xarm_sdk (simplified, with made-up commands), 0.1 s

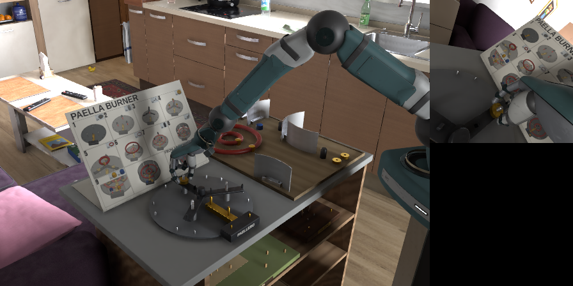R 610 -338 63, 0 0 -100, 84 -54 0, 2, tips 0 35 124, 30 61 125, 6 45 69. Base. Camera 778 742 751, -21 -86 -46, -97 23 1
arm.set_servo_cartesian([609.9, -337.7, 62.7, -179.9, 0.0, 57.1])
arm.set_gripper_position(21)
arm.move_thumb(0.4, 35.5, 124.1)
arm.move_index(30.0, 60.8, 125.1)
arm.move_middle(6.1, 45.0, 69.3)
base.move(0.0, 0.0, 0.0)

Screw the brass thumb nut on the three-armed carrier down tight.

arm.set_servo_cartesian([609.5, -337.5, 63.0, -179.9, 0.0, 57.2])
arm.set_gripper_position(0)
arm.move_thumb(12.4, 42.5, 122.1)
arm.move_index(23.0, 50.8, 121.1)
arm.move_middle(6.1, 45.0, 68.5)
